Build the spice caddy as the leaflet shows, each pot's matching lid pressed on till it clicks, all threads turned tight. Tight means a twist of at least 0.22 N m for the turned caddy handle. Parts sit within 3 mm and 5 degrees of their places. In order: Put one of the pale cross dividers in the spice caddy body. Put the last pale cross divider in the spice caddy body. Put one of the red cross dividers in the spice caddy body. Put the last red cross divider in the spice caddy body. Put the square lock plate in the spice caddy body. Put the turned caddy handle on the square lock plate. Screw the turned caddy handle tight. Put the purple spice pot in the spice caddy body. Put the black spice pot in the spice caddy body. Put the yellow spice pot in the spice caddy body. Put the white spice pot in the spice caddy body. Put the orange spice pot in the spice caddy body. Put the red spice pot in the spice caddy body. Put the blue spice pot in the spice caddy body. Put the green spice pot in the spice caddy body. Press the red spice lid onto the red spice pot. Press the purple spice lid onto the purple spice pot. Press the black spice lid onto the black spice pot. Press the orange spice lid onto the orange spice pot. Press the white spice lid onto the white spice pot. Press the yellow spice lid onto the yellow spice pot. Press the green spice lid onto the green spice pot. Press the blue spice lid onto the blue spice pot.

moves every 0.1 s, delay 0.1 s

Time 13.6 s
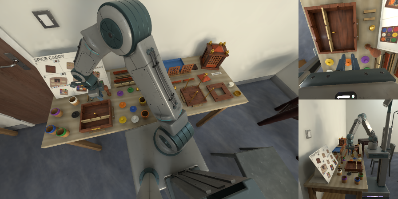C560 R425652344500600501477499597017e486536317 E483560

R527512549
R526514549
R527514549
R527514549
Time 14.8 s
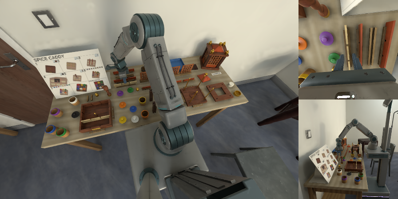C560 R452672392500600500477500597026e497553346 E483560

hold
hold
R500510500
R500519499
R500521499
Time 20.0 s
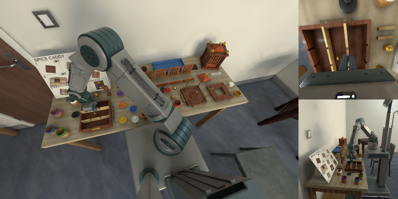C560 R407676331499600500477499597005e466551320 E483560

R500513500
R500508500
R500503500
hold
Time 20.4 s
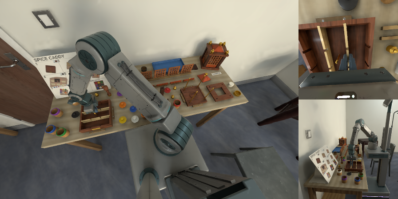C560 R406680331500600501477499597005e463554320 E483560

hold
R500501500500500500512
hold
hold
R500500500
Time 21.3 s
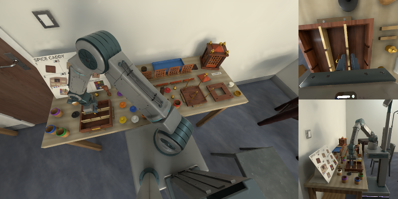C560 R406677331500600501477499597017e464553320 E483560

R509456515
R514455523
R519462534
R523470541
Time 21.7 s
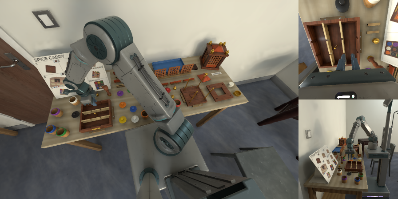C560 R411660338500600501478499597017e473545320 E483560

R527479546500500499509
R528486548
R528492549
R529497549
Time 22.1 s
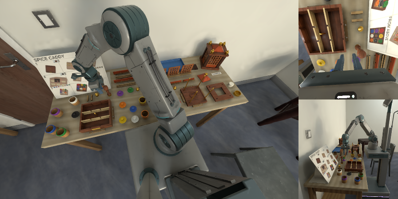C560 R422652357501600501478499597026e484541325 E483560

R529501549
R529504550
R528507550
R529511549
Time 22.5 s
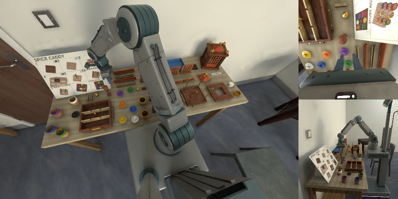C560 R434652378501600501477500597026e491543333 E483560

R528515547
R527521545
R522529539
R517536531
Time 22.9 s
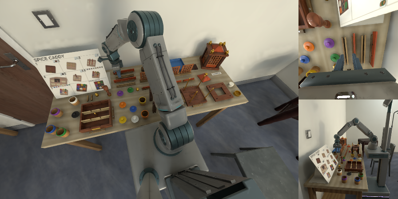C560 R445660397501600500478500597026e495550343 E483560

R511535520
R506526509500500501500
R501515502
R500506500
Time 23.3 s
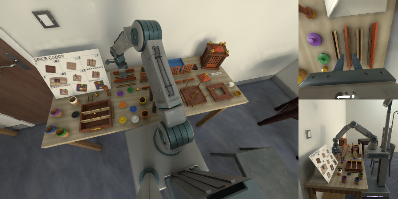C560 R449672404500600500477500597026e496560351 E483560

hold
hold
hold
hold
R500510499
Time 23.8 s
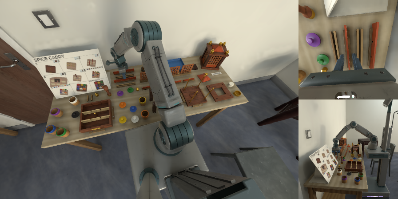C560 R449673404500600500477500597026e496561352 E483560

R500519499
R500521499
R500515500
R500508500
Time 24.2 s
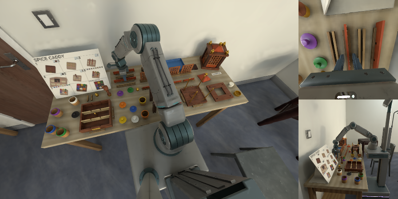C560 R449679403500600500477500597026e495564353 E483560

R500504501500500500474
hold
R501501500
hold
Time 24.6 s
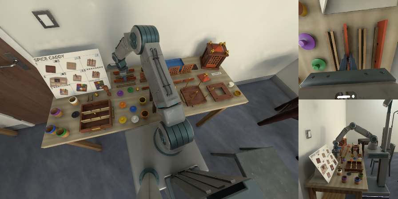C560 R449681404500600500477500597005e494565354 E483560

hold
R500501500
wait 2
R500494500
R500486499
R501471497500501500500
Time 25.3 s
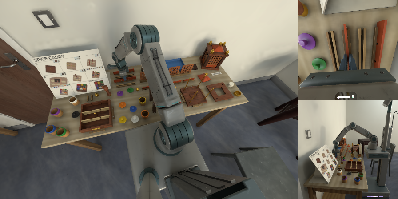C560 R449680404500600500478500597005e494565354 E483560

R502460493500503500500
R504454484500506500500
R505455473500509500500
R504460463500513500500
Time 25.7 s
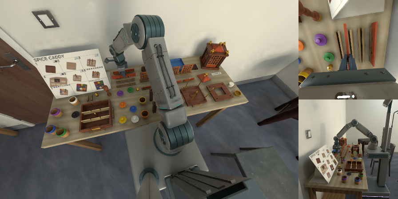C560 R450664399500600500483500599005e497555348 E483560

R501468456500517500500
R496477451499521499500
R491483448499523499500
R484488448499525500500
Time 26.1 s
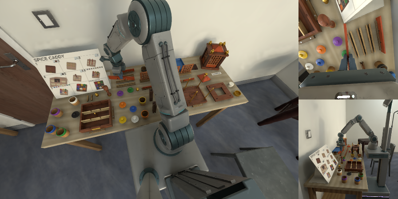C560 R450652381500600501509499600005e499540333 E483560

R479491449500525500500
R474495452500526500500
R469497454499526500500
R466500456499526500500
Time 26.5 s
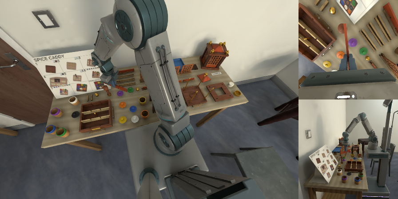C560 R440648360500600501544499590005e494533320 E483560

R464501458500526500500
R462503460500526501500
R460505461500525501500
R460508462500525500500
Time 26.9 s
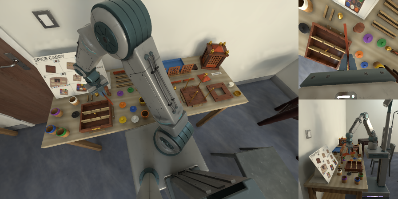C560 R427649345500600501571499571005e485533311 E483560

R460511463500525500500
R460516465500524501500
R463522468500522501500
R470530474500518500500
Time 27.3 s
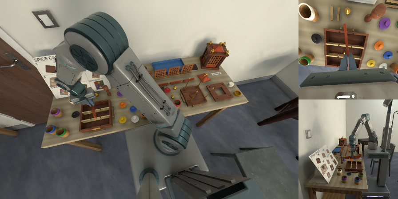C560 R409655328500600501592499538005e473538305 E483560

R477534481500513500500
R487528490500508501500
R495519496
R500509499
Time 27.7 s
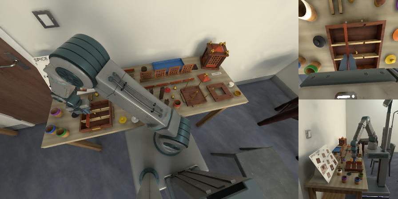C560 R400667321500600501597500522005e461546301 E483560

hold
hold
hold
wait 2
R500501502503500500500
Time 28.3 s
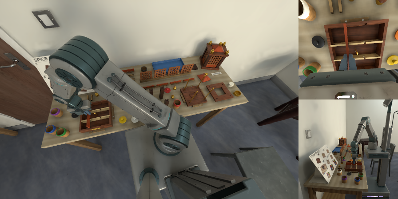C560 R400668321500600501597500522005e460548301 E483560

R500503502505500501500
R500506501504500501500
R500508500
R501508500
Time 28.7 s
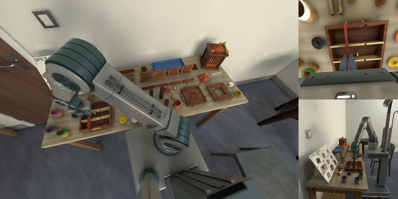C560 R400670322499600506597500522005e459548299 E483560

R501506499
R501506499499500500500
R500508500498500499500
R500511501496500499500
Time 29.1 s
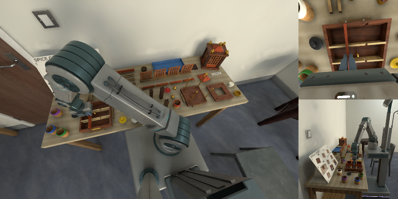C560 R400673322499600505597500522005e458549299 E483560

R500512501496500499500
R500513501
R500513500
R500509500
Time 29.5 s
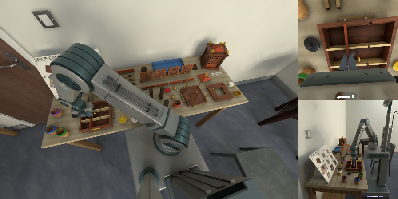C560 R400677322500600501597499522005e455553303 E483560

hold
hold
R501502500500500500512
hold
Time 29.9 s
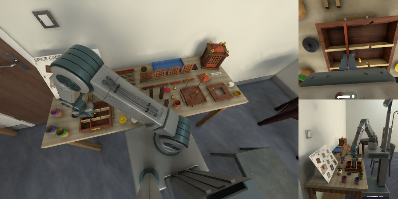C560 R400679322500600501597500522005e455554303 E483560

hold
hold
R500496500
R500490500
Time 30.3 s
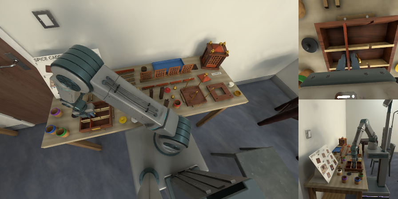C560 R400680322500600501597500522017e455554303 E483560

R500478502500499500500
R502465504500498500500
R504456510500496500500
R508453517500493500500
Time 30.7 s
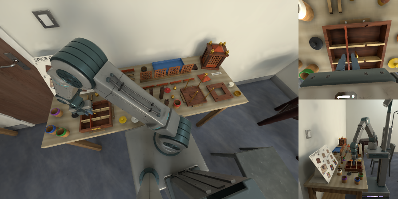C560 R401669323500600501597500524017e459549303 E483560

R511455527500489500500
R514462536500485500500
R517472542500482500500
R519481547500480500500
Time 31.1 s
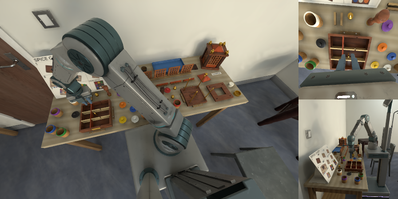C560 R405652335500600501591500541017e469541306 E483560

R520489550500479499509
R521495551500479499500
R521501551500479500500
R521506551500478500500
